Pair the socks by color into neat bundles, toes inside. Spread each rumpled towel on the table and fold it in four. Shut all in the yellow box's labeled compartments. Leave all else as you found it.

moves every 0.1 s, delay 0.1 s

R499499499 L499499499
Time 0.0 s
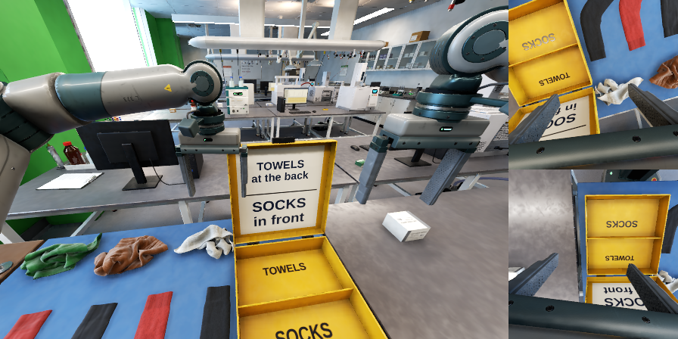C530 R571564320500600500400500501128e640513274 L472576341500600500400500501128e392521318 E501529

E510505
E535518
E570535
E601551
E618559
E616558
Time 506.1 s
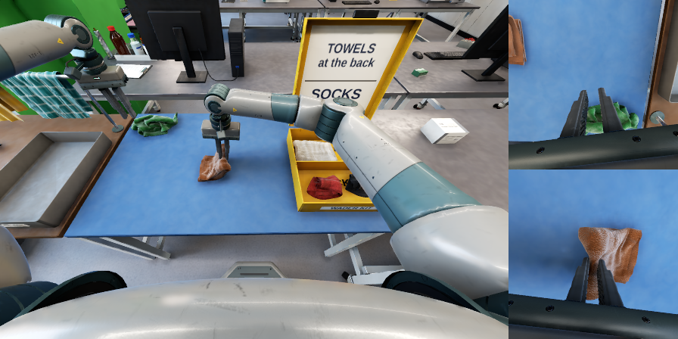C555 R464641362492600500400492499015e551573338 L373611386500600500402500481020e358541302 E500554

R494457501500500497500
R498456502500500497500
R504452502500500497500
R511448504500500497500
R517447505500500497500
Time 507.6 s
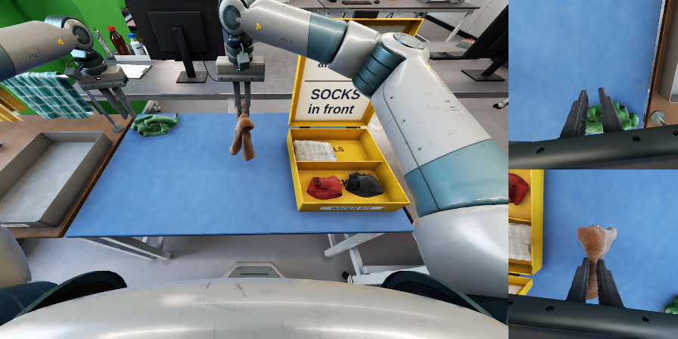C555 R492596373500600500400500499015e571544339 L373612386500600500402500481020e358541302 E500554

R557492513e540486491
R554495511e538486490
R551497510500500499500
R548499508
R546501507
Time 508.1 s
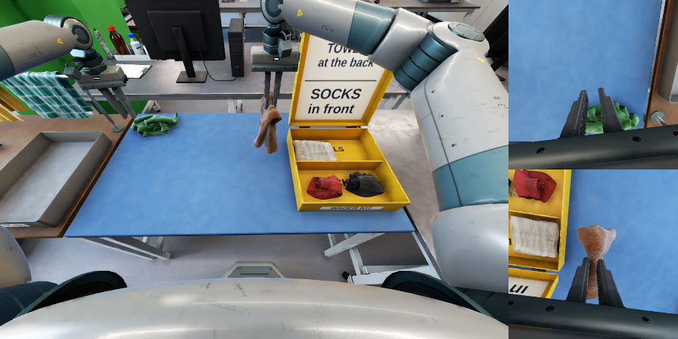C555 R515594378500600500400500499015e588540335 L373611386500600500402500481020e358541302 E500554

R545502507
R543502507
R541502506
R539502505
R537503504
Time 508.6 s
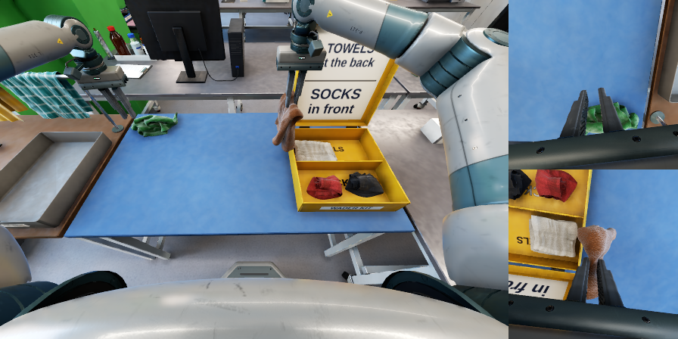C555 R532595382500600500400500499015e600541330 L373611386500600500402500481020e357541301 E500554

R535504504
R534505504
R533505504
R531506503
R530506503
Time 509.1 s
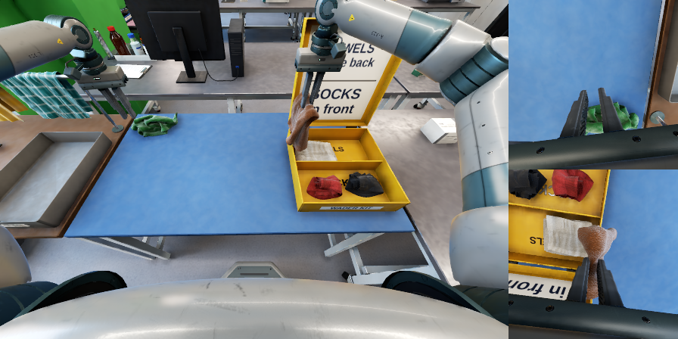C555 R546597384500600500400500499015e609543326 L373611386500600500402500481020e357541302 E500554

R529507502
R527507502
R519505501
R511502500
hold
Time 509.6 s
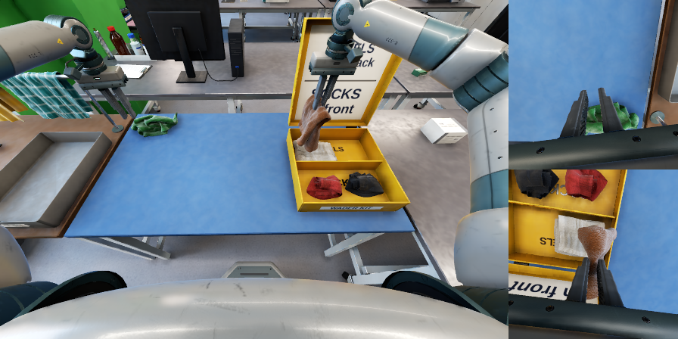C555 R557600386500600500400500499015e614545324 L373611386500600500402500481020e357541302 E500554

hold
hold
hold
hold
hold
